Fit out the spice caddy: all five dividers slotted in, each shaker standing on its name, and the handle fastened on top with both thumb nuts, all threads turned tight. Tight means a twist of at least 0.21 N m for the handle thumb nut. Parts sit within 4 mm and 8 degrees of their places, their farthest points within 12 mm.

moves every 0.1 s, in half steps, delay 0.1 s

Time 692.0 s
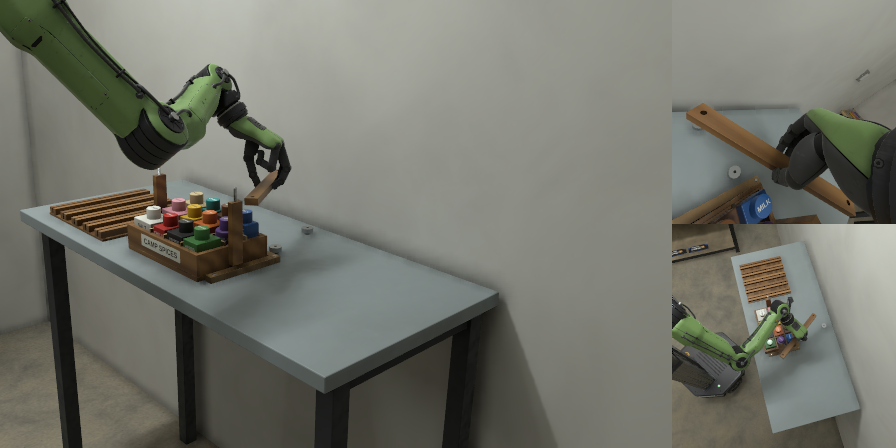C518 R468593608504600495600495492022t515528624i524564625m506565625r490543556e428558539

R455474534501470503500
R464480525499478502500
R474486517500484500500
R485494510
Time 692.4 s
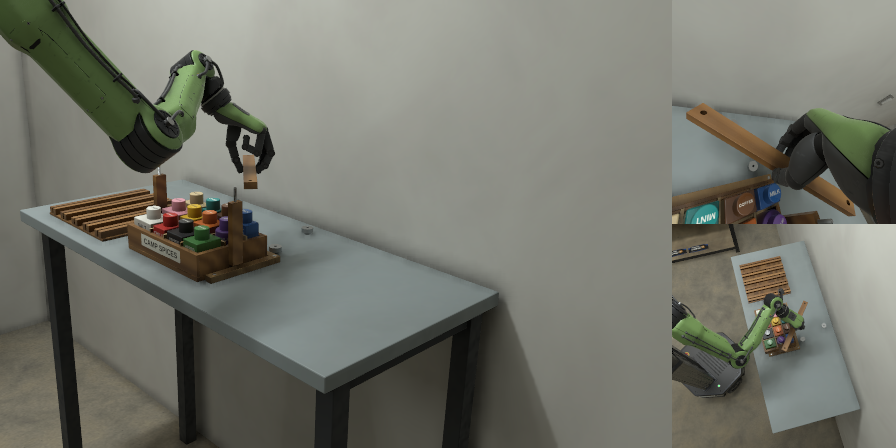C518 R459588615504600496599497513022t515528624i524564625m506565625r490543556e425560541

R495498504500496500500
R499500502500500500500
hold
hold
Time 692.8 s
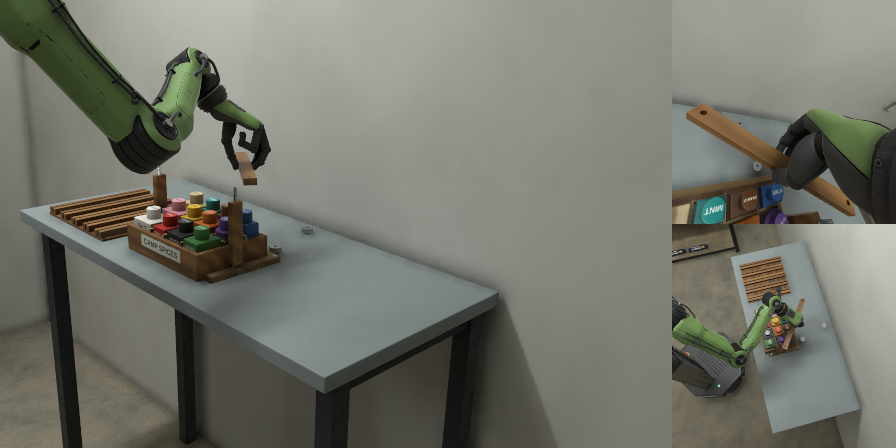C518 R457587616504600496598497517022t515528624i524564625m506565625r490543556e425560542

B500500499
B500500490
B500500473
R501500498 B500500453
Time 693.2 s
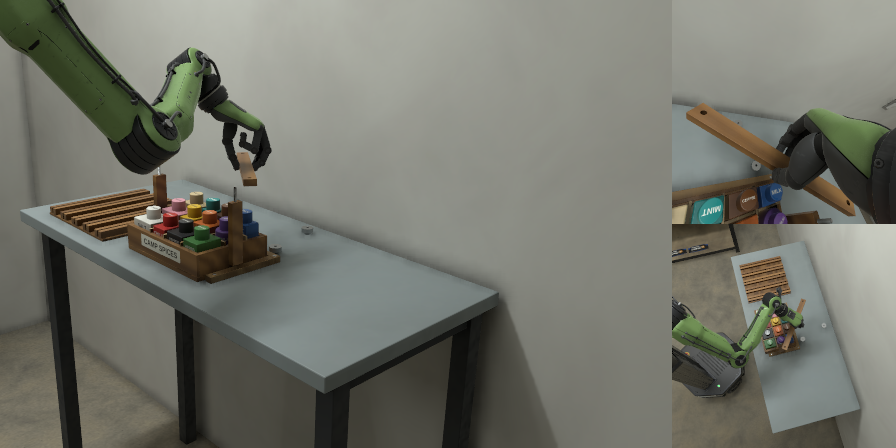C518 R458587614504600496599497515022t515528624i524564625m506565625r490543556e425560541

B500500441
R501500494 B500500436
R499498497 B500500440
B500500451
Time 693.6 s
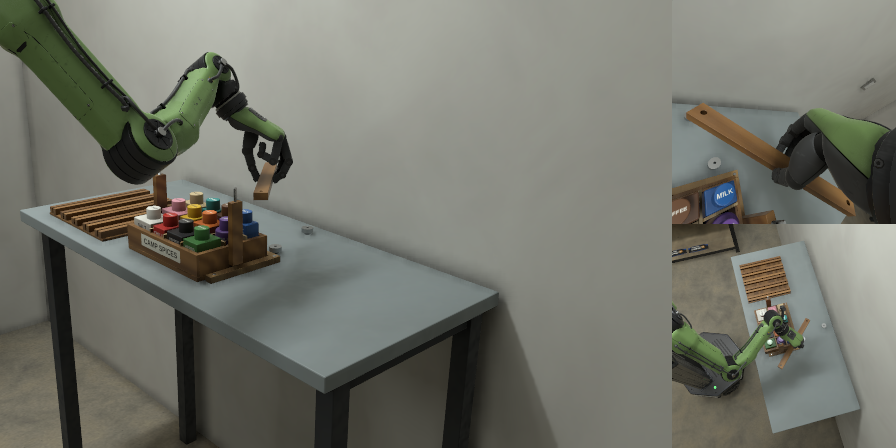C518 R472587590503600496600497499022t515528624i524564625m506565625r490543556e426560526

B500500469
hold
R500500504
hold
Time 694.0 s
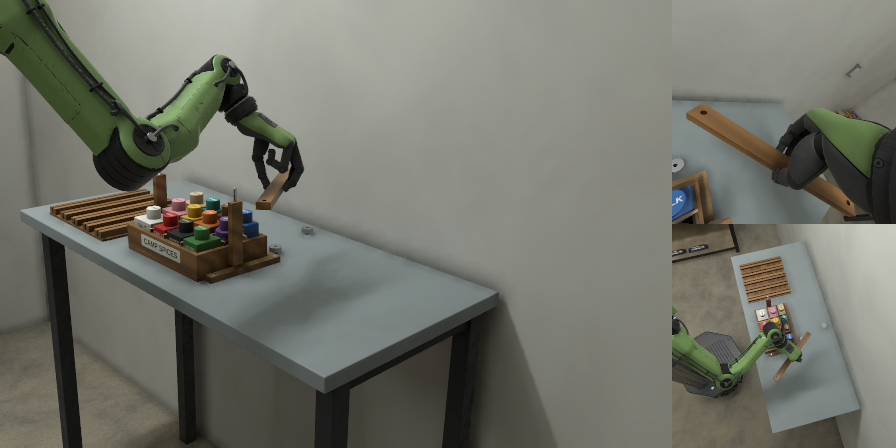C518 R476587579503600496600497491022t515528624i524564625m506565625r490543556e426560516

R499498502
R498498499
hold
hold
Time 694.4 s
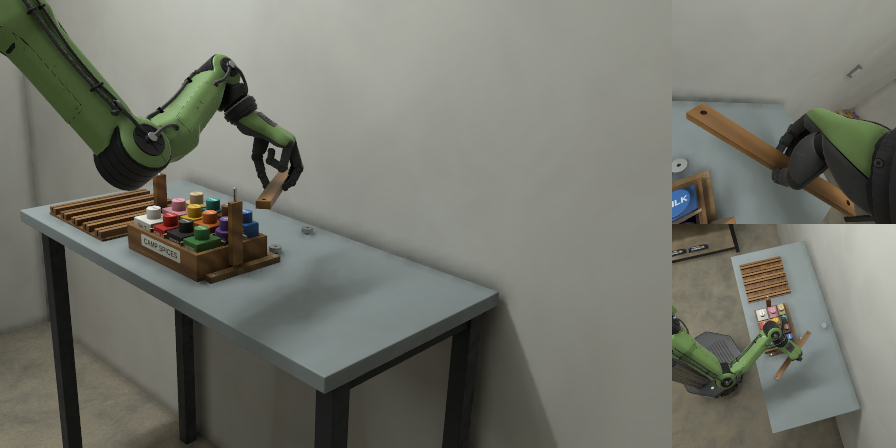C518 R476587580503600496600497491022t515528624i524564625m506565625r490543556e426560516

hold
R490496508500494500500
R480490514500488500500
R465486524501480503500
R454482531501476503500
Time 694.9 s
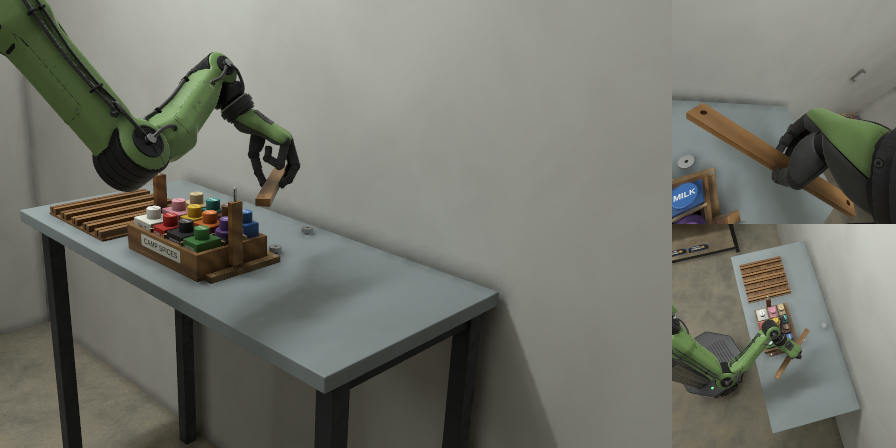C518 R473586582503600496600497497022t515528624i524564625m506565625r490543556e425561516

R444478541501468503500
R436474546501464503500
R431476548501462503500
R429476546502462504500
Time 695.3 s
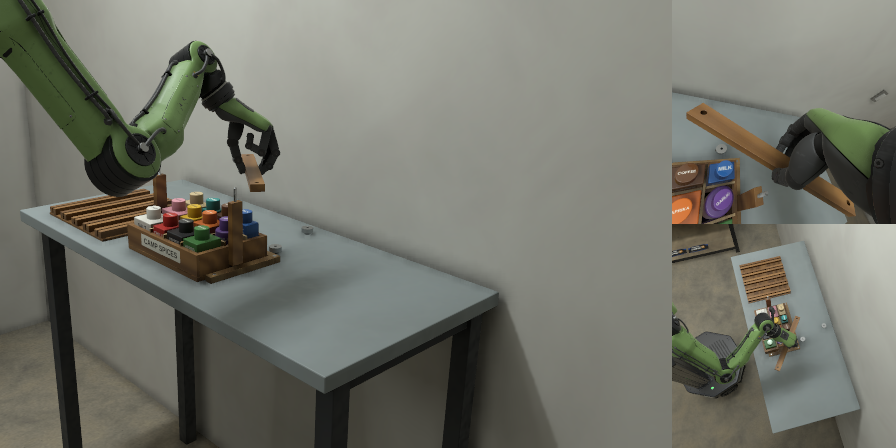C518 R462581590502600497598499520022t515528624i524564625m506565625r490543556e421564520

R429478546503460502500
R429480546503460502500
R427484545502460501500
R428486544501462503500
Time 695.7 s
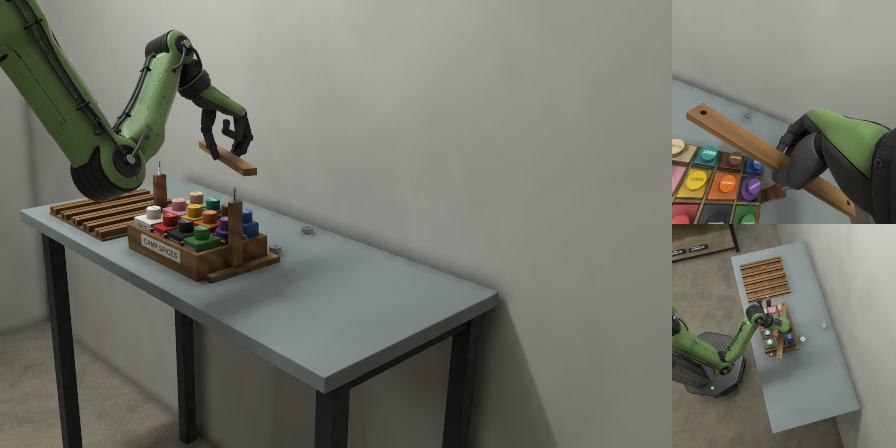C518 R448577599501600499589499546022t515528624i524564625m506565625r490543556e413569526

R432496541501464503500
R438506538502466501500
R453524528502474501500
R471536518502484501500
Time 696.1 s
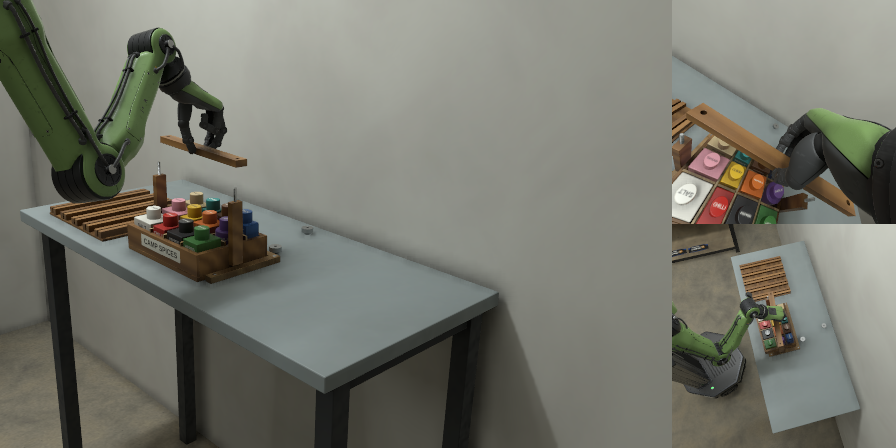C518 R434577607501600500574499567022t515528624i524564625m506565625r490543556e403573533

R486544508502492501500
R495538504502496501500
R497524501
hold
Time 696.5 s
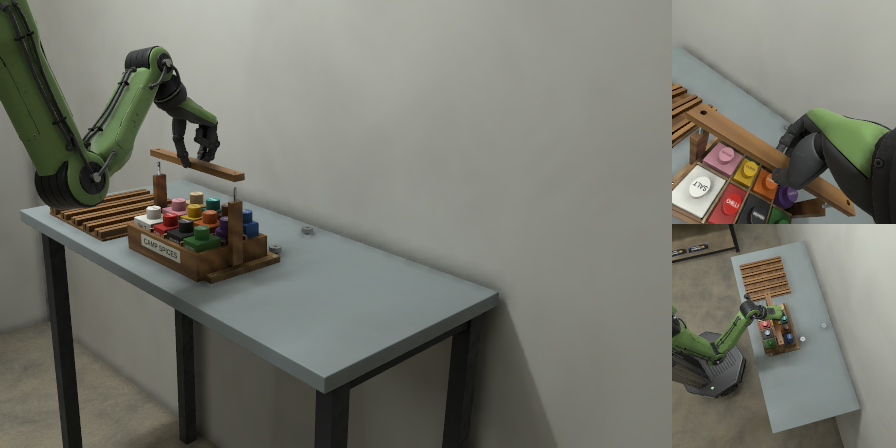C518 R432585609500600501570500571022t515528624i524564625m506565625r490543556e397575531

hold
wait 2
R501500498
hold
hold
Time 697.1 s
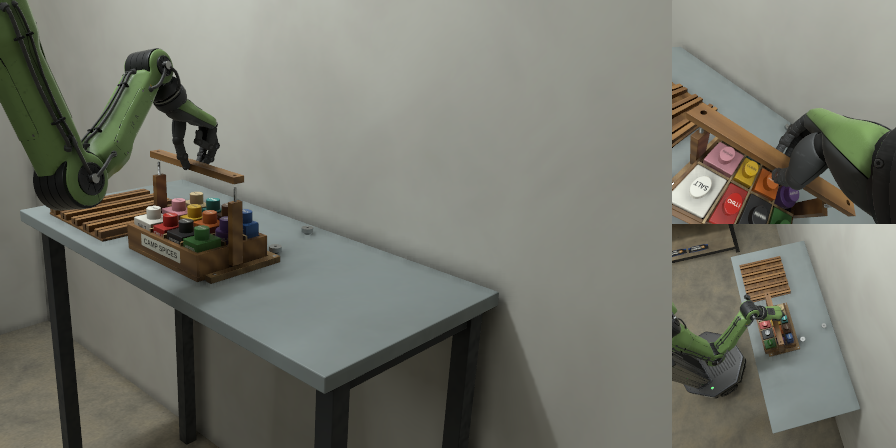C518 R432585608500600501570500571022t515528624i524564625m506565625r490543556e397575530

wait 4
R500502500
R498512499e499514497
R498522499e499524497
R500520500e500524500
Re502512501
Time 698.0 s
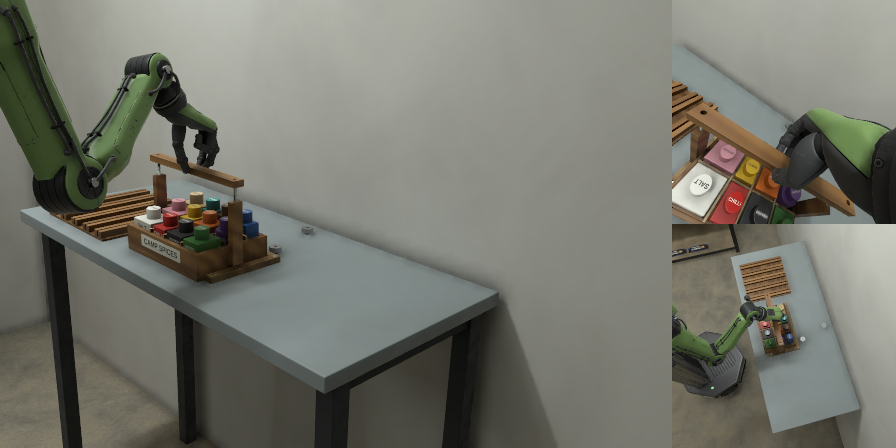C518 R432588608500600501570500571022t515528624i524564625m506565625r490543556e396578530

hold
hold
hold
hold
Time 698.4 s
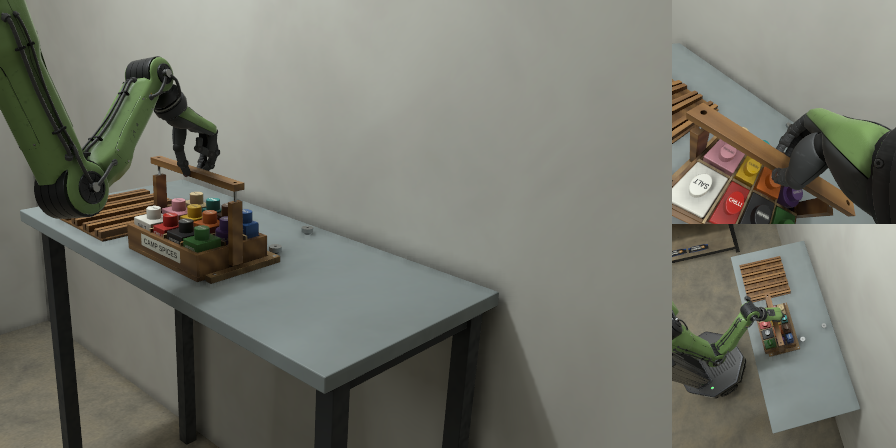C518 R432589608500600501570499571022t515528624i524564625m506565625r490543556e397579530

R500508500e498510499
R500522500e500524500
R500534500e500536500
R500532500e500534500
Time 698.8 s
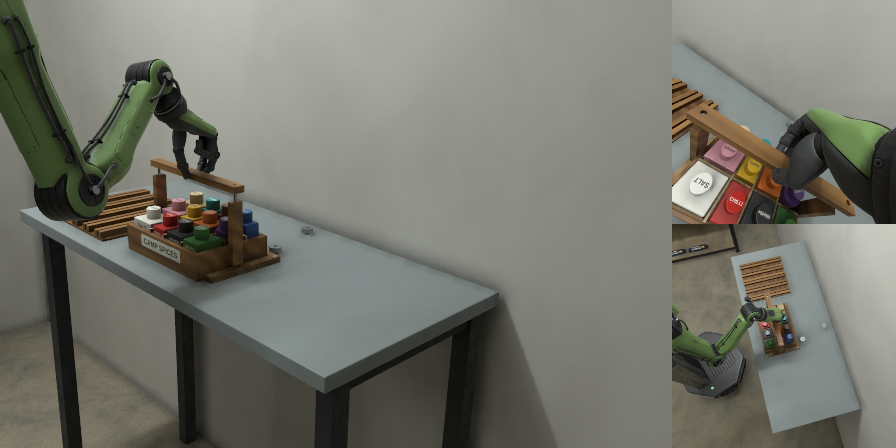C518 R432591608500600501570500571022t515528624i524564625m506565625r490543556e397581530

R500518500e500522500
hold
hold
hold
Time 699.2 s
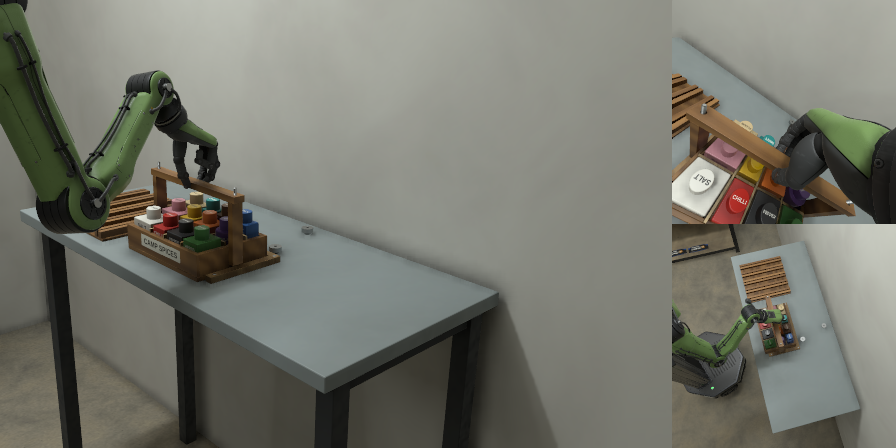C518 R432595608500600501570499571022t515528624i524564625m506565625r490543556e397586530

hold
Rt501508498i499496499m500496498
R500500500t500502500i500499500m500499500
R500498500t500499500i500501500m500501500
R499496502t500498500i500503500m500503500
R500492500t500497500i500504500m500504500
R500484500t500495500i500506500m500506500r500499501
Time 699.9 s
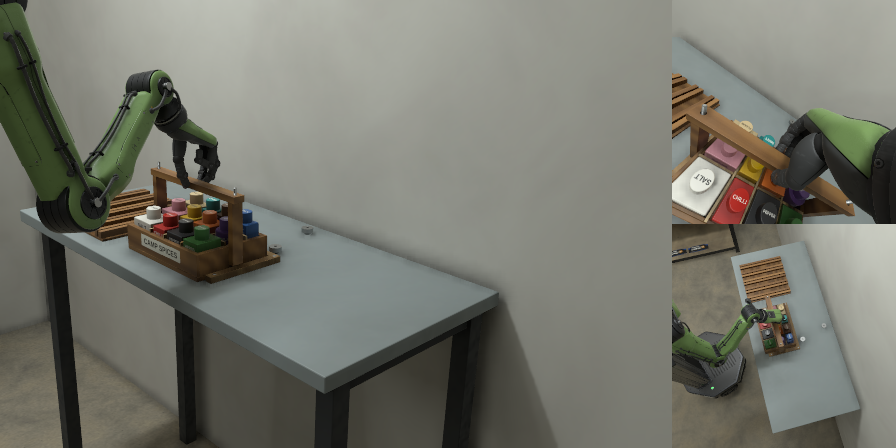C518 R432595608500600501570500571026t515526625i524566625m506567625r490543556e397585531

R500476500501502498500t500495500i500506500m500506500r500498505
R500468500r500497506
R500464500r500498508
R499462502
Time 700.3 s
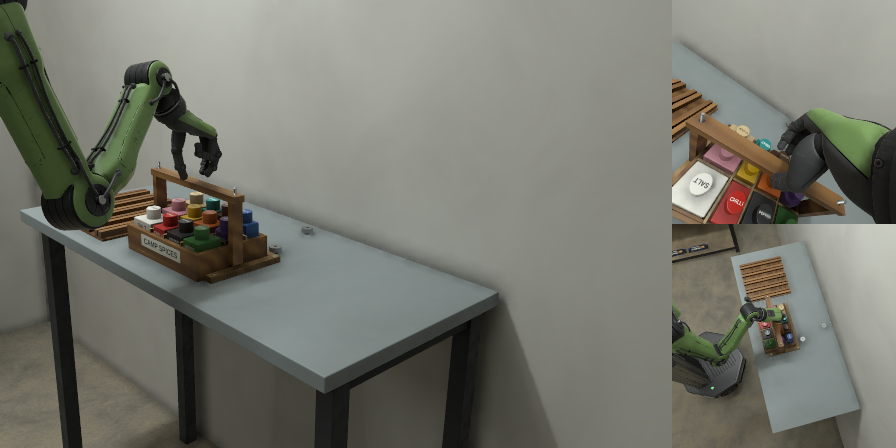C518 R432589608500600501571499570037t515521625i524573625m506573625r490541561e398585532

R499472502r500500504
R500482500
hold
R500496500500500500500
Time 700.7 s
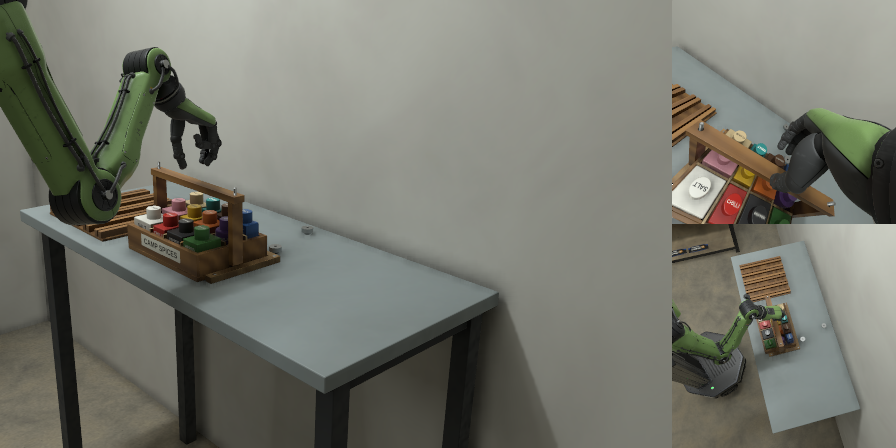C518 R432584608501600501571499570038t515520625i524573625m506573625r490540565e400584536

hold
hold
R503486499500502500500
R511472497498506499500i500501500
R529468489498514499500
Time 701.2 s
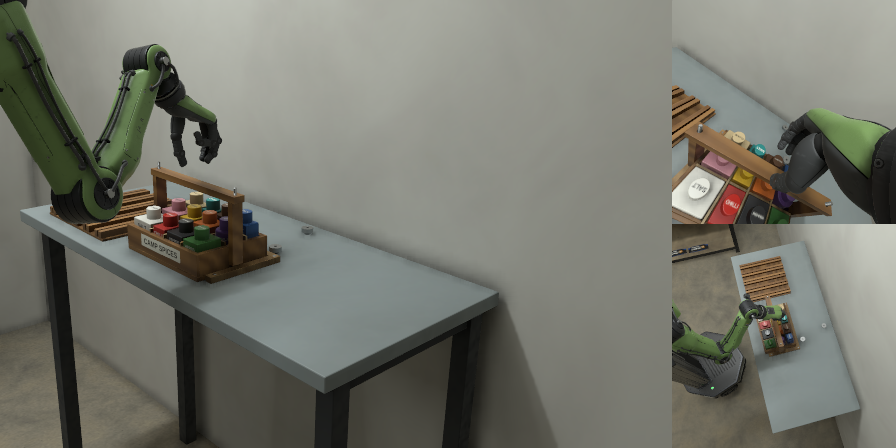C518 R432582608501600501572499570038t515520625i524573625m506573625r490540566e401583537

R550476483498524499500t500499500m500501500
R566492474498532499500
R575506470498538499500
R578516465497540501500
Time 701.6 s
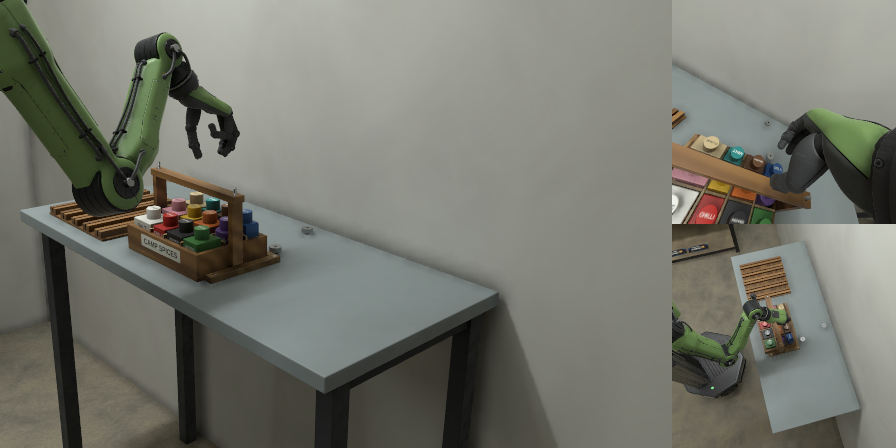C518 R443579604502600499583499555039t515520625i524574625m506574625r490540566e409579537

R579522463497540498500t500499500i500501500m500501500
R579526460497538498500
R575528458498538499500
R565526459499536497500
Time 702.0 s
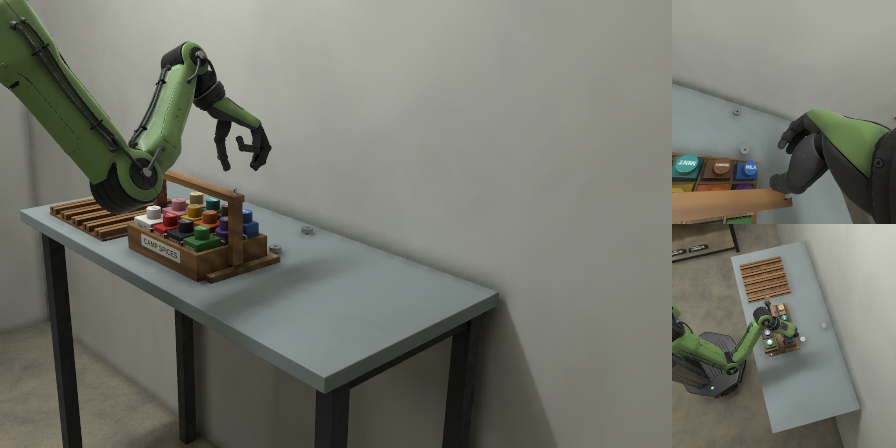C518 R459583597501600497595500530041t515519625i524575625m507575625r490540566e419575531

R556524463499530497500
R542518471499524497500
R528512479501516498500
R514506487500508500500
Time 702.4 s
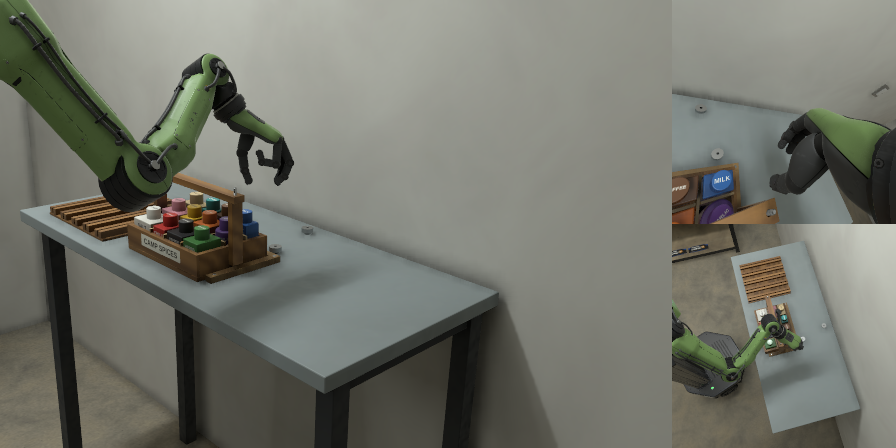C518 R469588590502600496599499510041t515519625i524575625m507575625r490540566e424572525

R506502494
R501498498500500500500
hold
B500500501
R500500500 B500500509
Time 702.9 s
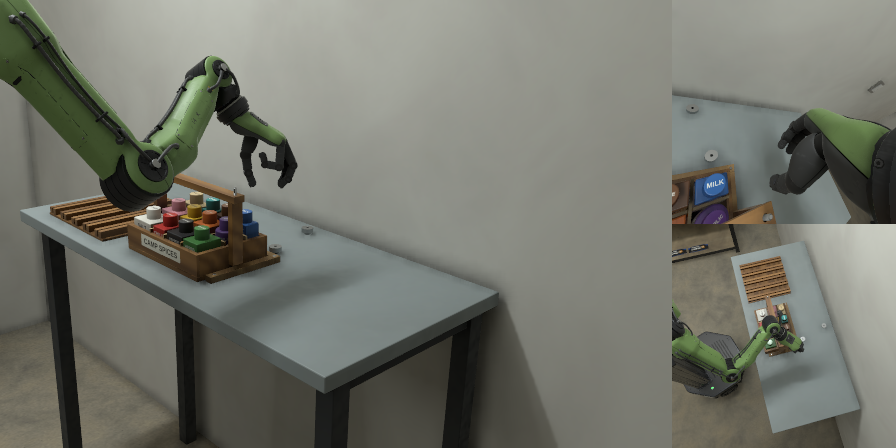C518 R470589589502600496600498508041t515519625i524575625m507575625r490540566e425571524

B500500525
R499500502 B500500544
R497500505 B500500559
B500500567
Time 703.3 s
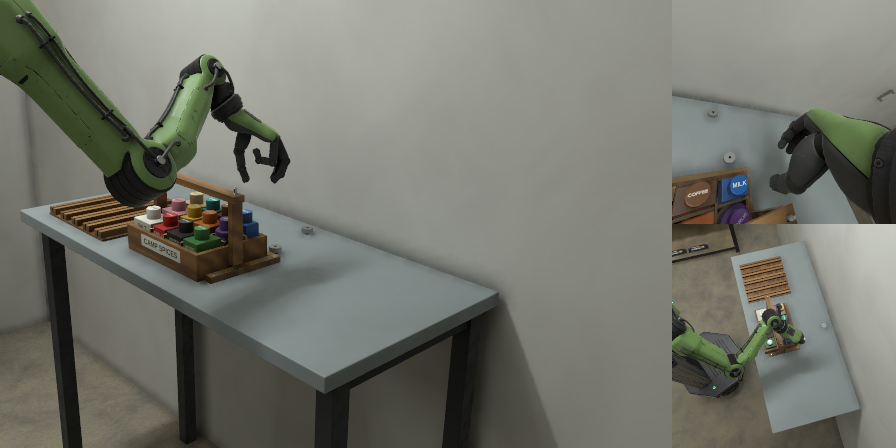C518 R465589601502600496599499516041t515519625i524575625m507575625r490540566e425571530

B500500571
B500500569
B500500561
B500500548
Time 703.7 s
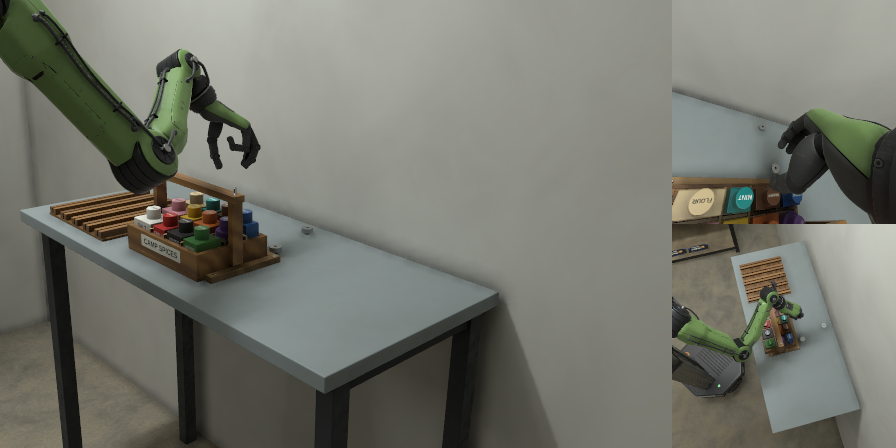C518 R447589627503600497594499535041t515519625i524575625m507575625r490540566e421571550

B500500532
R501500498 B500500514
R502500497
hold
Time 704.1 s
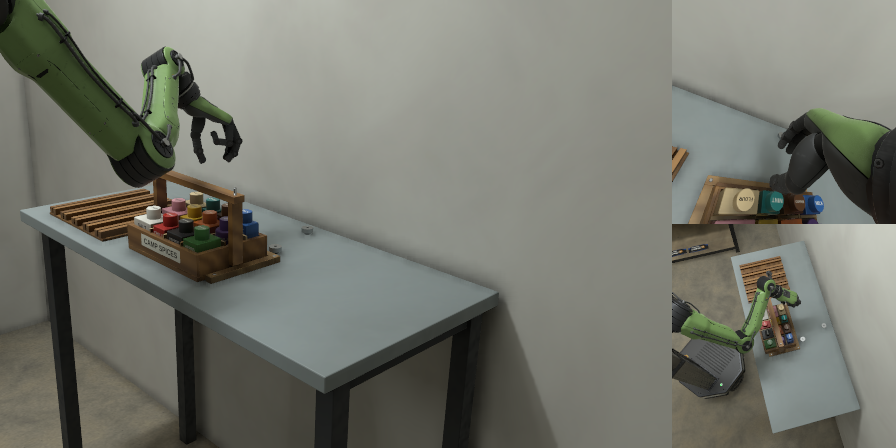C518 R438589636503600497590498543041t515519625i524575625m507575625r490540566e419571559

hold
hold
hold
R510506494500506500500
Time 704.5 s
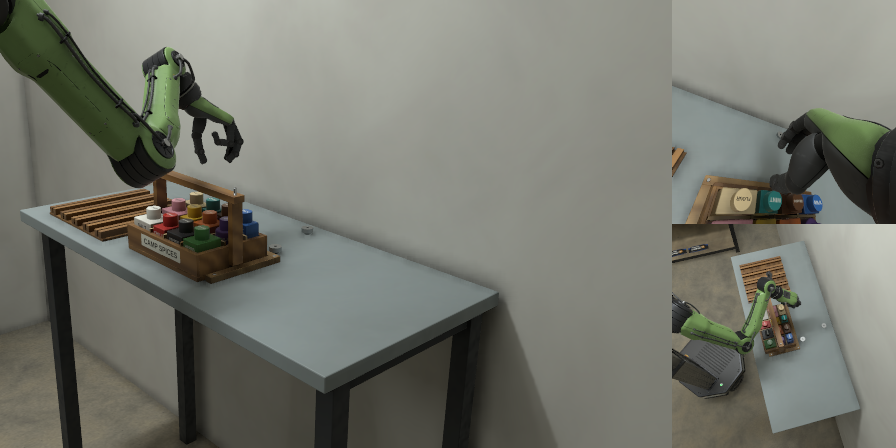C518 R439589636503600497591498542041t515519625i524575625m507575625r490540566e419571559

R523512488500512500500
R539522481501520498500
R552530475501526498500
R563538467499534497500
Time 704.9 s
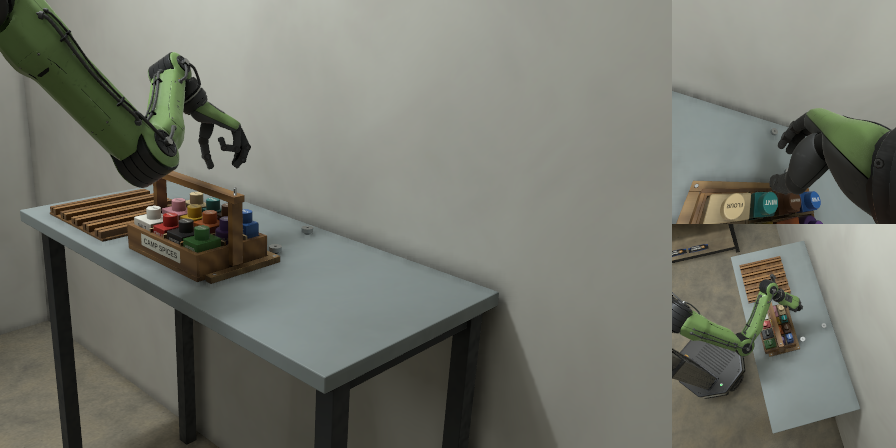C518 R444592633504600497594498533041t515519625i524575625m507575625r490540566e421570557

R571544462499538497500
R573548459502540497500
R573552455503540495500
R573558455502540497500
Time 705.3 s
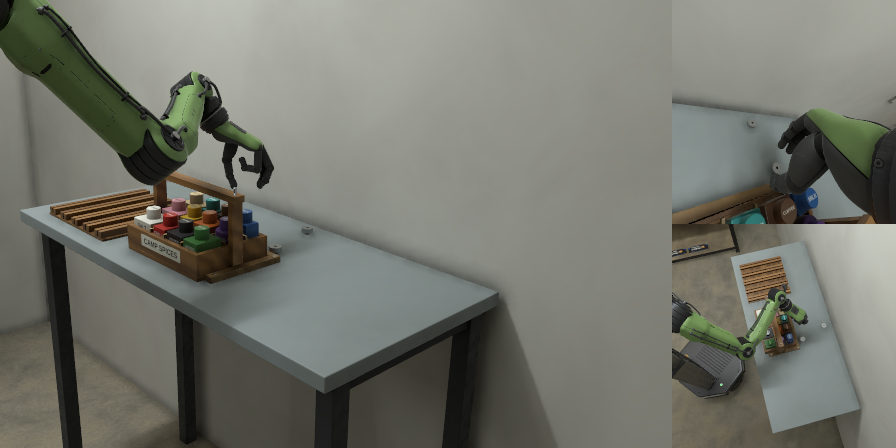C518 R458601625504600496600496506041t515519625i524575625m507575625r490540566e425568553

R570564455502538497500
R557570462503532499500
R540568470504524500500
R522558483503512502500
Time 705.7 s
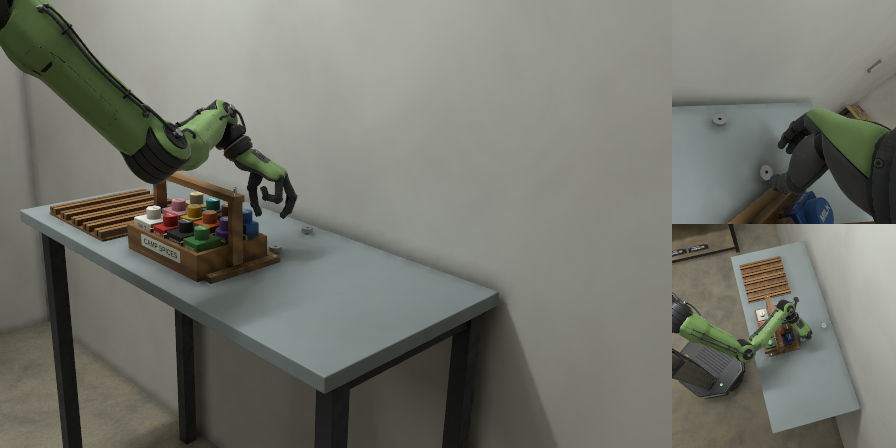C518 R471615617504600497598495482041t515519625i524575625m507575625r490540566e427567550

R510542492503504502500
R502524497
hold
hold
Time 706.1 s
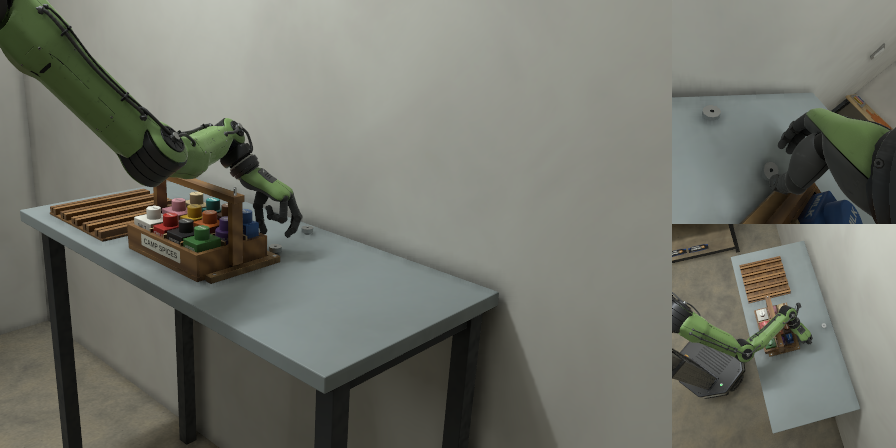C518 R473623616503600499597497478041t515519625i524575625m507575625r490540566e425568550

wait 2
R500512500499500502500
R500526500501500503500
R500536500502500504500
R501536498502498504500
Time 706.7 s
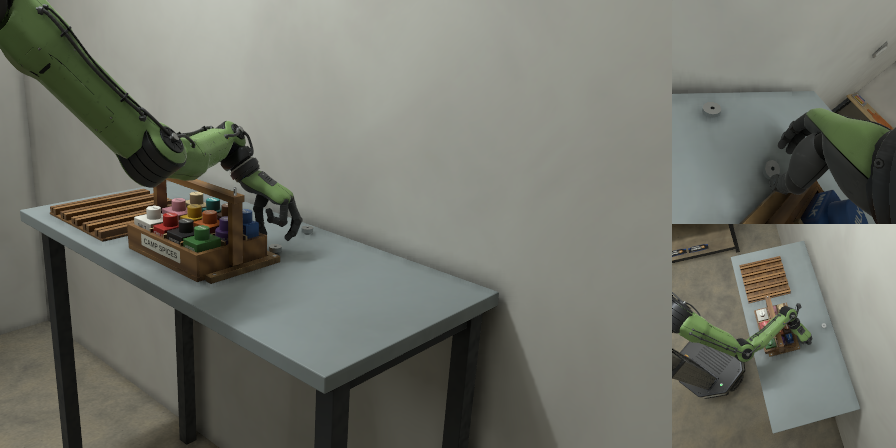C518 R473625616502600499598498478041t515519625i524575625m507575625r490540566e425568551

R501530498
R500522500501500503500
R497512501
hold
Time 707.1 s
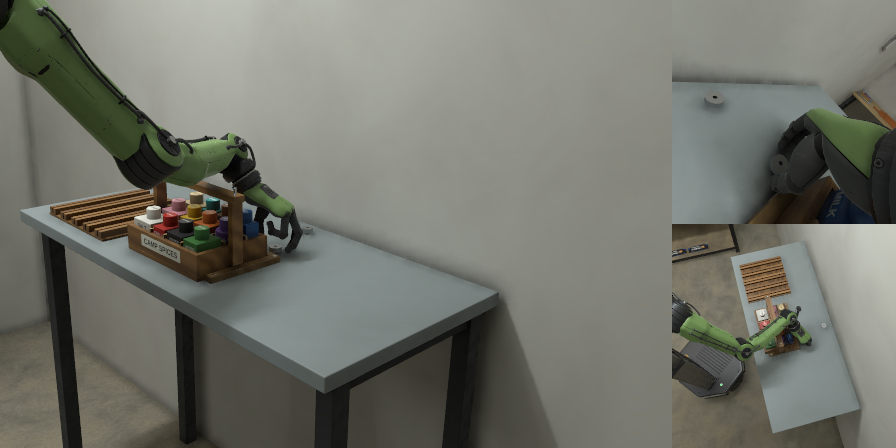C518 R474632615500600500598500479041t515519625i524575625m507575625r490540566e423570552

R500500500
Rt500505500i500495500m500496500
Rt500506500m500495500
Ri500495500m500495500
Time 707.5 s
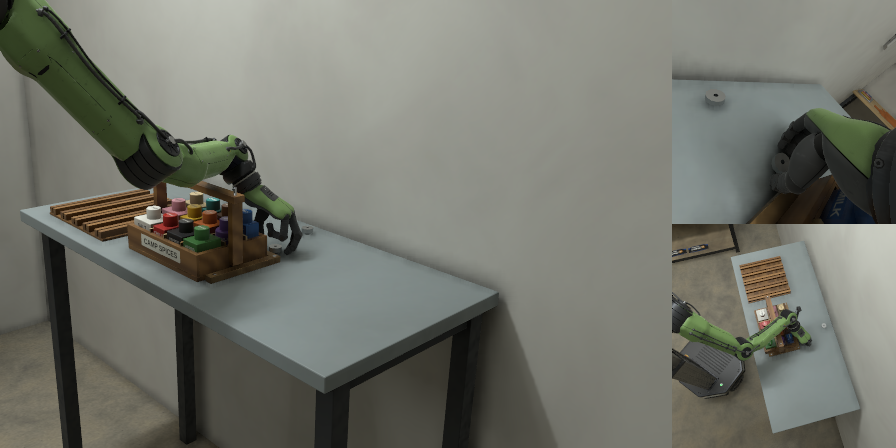C518 R473632615499600500598501478037t515521625i524573626m507573625r490540566e423570552

Rt500505500i500495500m500495500
Rt500504500i500495500m500495500
Rt500504500i500495500m500495500
Rt500505500i500494500m500495500
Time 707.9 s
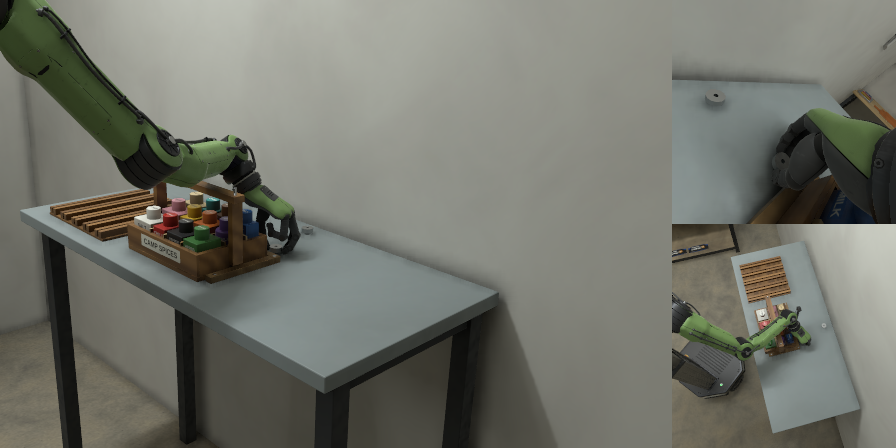C518 R473632615499600500598501478025t515527625i524566626m506567625r490540566e423570552

Rt500501500i500494500m500494500
Rt500503499i500499499m500499499
Rt501508498i499498499m500498499r500500499
Rt501512497i499498499m500498498r500500497
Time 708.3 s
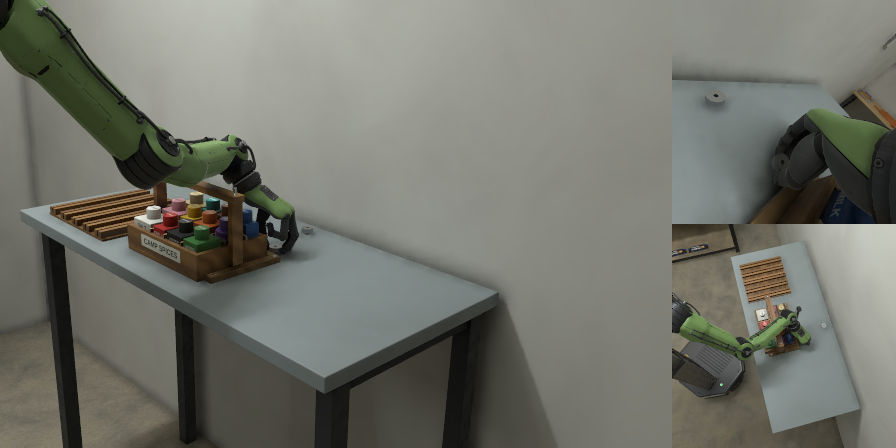C518 R473632615499600500598501478022t515526625i524563626m507564626r490540566e423570552

Rt501510497
Rt501509498i499495499m499495498r500500497
Ri499494498r500500497
hold
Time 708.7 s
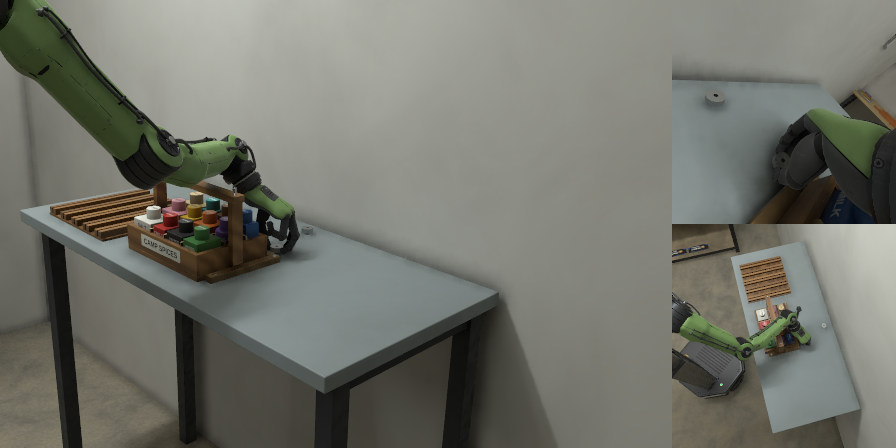C518 R473632615499600500598501478021t515529624i524565626m506565625r490540562e423570552

R500498500r500500497
R498486499499500497500
R497468501i499496499r500501497
R495450504499498495500
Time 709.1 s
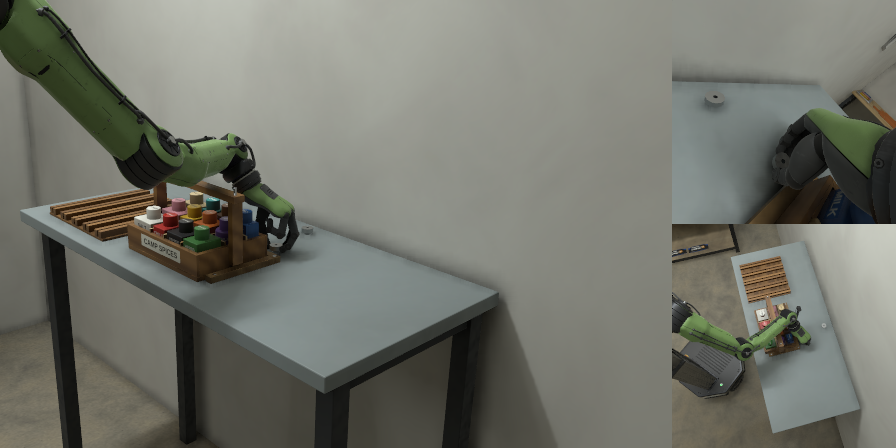C518 R473630615500600500598500478021t515528624i524563625m506564625r490541559e423570552

R489436507496496495500
R472424516496490495500t500509498r500501498
R456420528497484498500
R448430530498480499500
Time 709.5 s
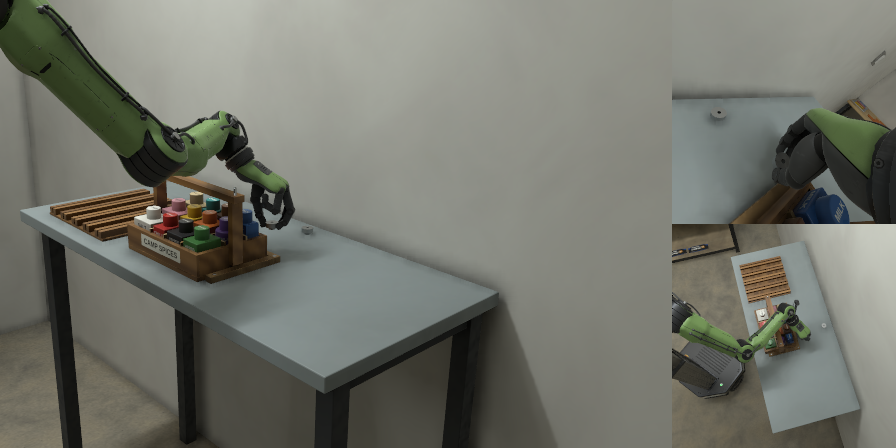C518 R470617618504600498599496483021t515529624i523564625m506564625r490542556e426568550

R451444529499480502500
R459460522499482502500
R471472518499488502500
R483486509500494500500
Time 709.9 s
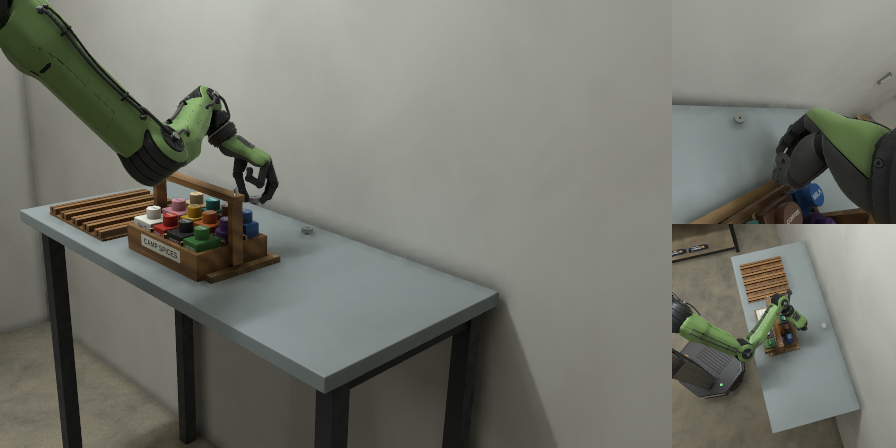C518 R461606623504600498600496497021t515529624i523564625m506564625r490542556e425568551

hold
R499500502500500500500
hold
hold
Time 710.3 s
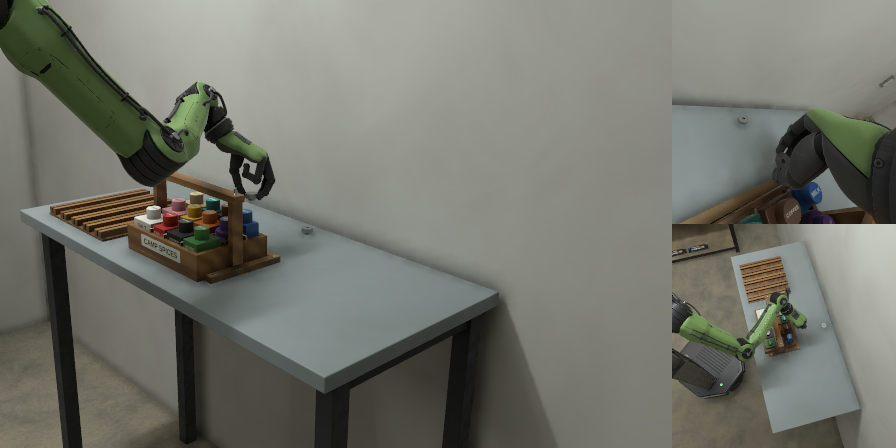C518 R460605624503600498600497498021t515529624i523564625m506564625r490542556e425568551

R498492499e501492498
R498476499e501476498
R500458500e501460498
R500446500e502452501
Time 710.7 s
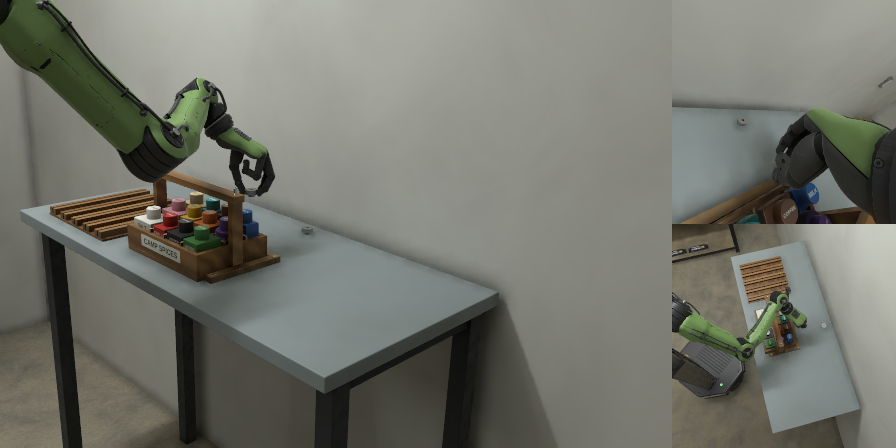C518 R459602624503600498600497498021t515529624i523564625m506564625r490542556e425566551

R500444500e502450501
R500446500e502452501
R500450500e501454498
R498456499e499456497
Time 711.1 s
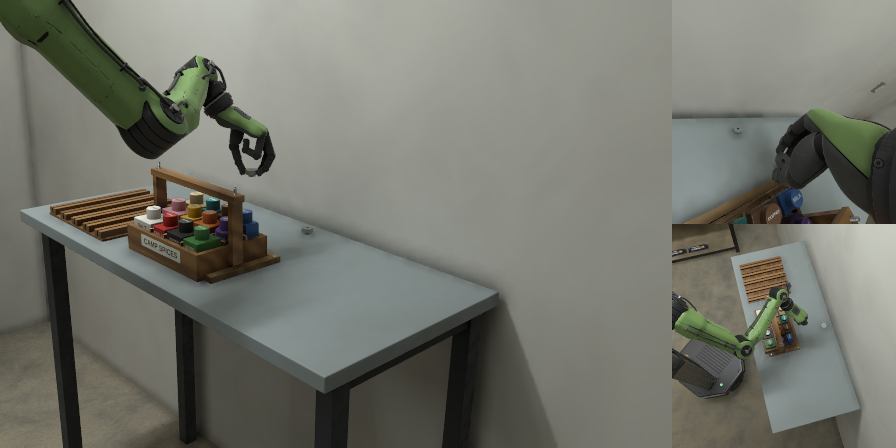C518 R459590624504600498600496498021t515529624i523564625m506564625r490542556e425556552

R498468499e498458496
hold
hold
R500502500
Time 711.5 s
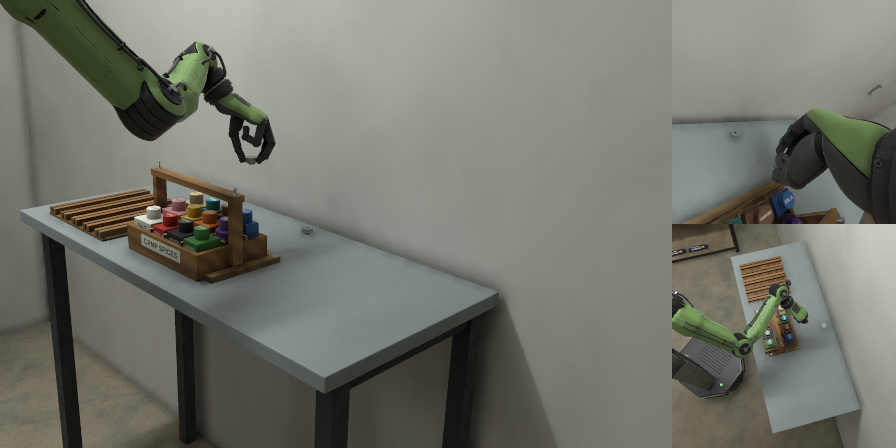C518 R459585623503600498600497498021t515529624i523564625m506564625r490542556e425548551

hold
hold
Rt499509498m501496499r500501500 B499500499
B491500494
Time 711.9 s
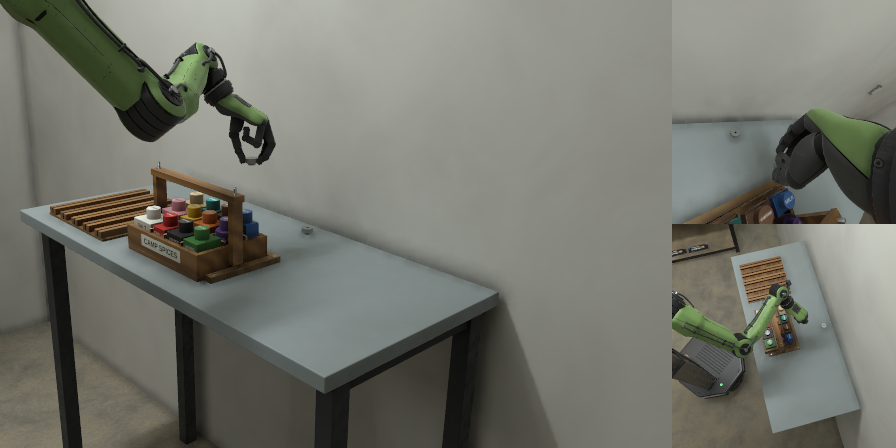C518 R459585623503600498600497498021t515529624i523564625m506564625r490542556e425549551

B475500483
B459501472
B449502464
B448502464
